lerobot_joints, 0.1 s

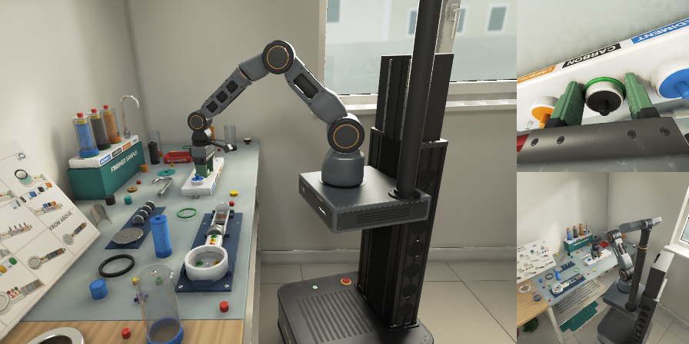R joints 22 35 96 0 49 0, 512 -181 43, 1 0 -100, 38 92 0, 57. Torso joints 444. Base. Camera 529 909 427, -18 -92 -35, -98 21 -4
{"j1.pos": 21.9, "j2.pos": 34.7, "j3.pos": 96.3, "j4.pos": 0.3, "j5.pos": 48.7, "j6.pos": 0.2, "grip.pos": 61, "t1.pos": 443.7, "forward.pos": 0.0, "left.pos": 0.0, "turn_left.pos": 0.0}

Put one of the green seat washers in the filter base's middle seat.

{"j1.pos": 21.9, "j2.pos": 34.7, "j3.pos": 96.3, "j4.pos": 0.3, "j5.pos": 48.7, "j6.pos": 0.2, "grip.pos": 77, "t1.pos": 443.7, "forward.pos": 0.0, "left.pos": 0.0, "turn_left.pos": 0.0}
